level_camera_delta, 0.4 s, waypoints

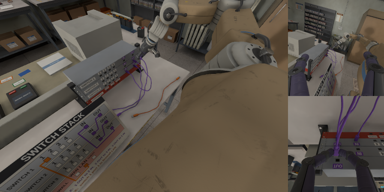R -22 406 578, -38 86 34, -68 -2 -73, 8, tips 0 -12 146, 0 12 146. L -347 89 -15, 47 7 88, 85 -30 -44, 126, tips 0 75 146, 0 -74 147. Base. Head -50 56. Camera 1415, 0 83 56, 100 0 0

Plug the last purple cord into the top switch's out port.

R484501509500492500492t500515493i500478489 L500500500500500500500 B500500500
